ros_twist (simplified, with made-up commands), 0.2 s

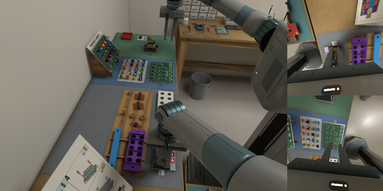R 557 -317 235, 1 1 -100, -100 -7 -1, 28. L 509 355 46, 0 0 -100, 100 7 0, 14. Base. Camera 539 695 669, 11 -74 -67, -98 -17 3

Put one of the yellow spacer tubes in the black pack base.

right_twist: {linear: {x: 0.000, y: 0.000, z: 0.000}, angular: {x: 0.00, y: 0.00, z: 0.00}}
right_gripper: {position: 0.028}
left_twist: {linear: {x: 0.002, y: -0.003, z: 0.004}, angular: {x: 0.00, y: 0.01, z: 0.04}}
left_gripper: {position: 0.024}
cmd_vel: {linear: {x: 0.000, y: 0.000}, angular: {z: 0.00}}
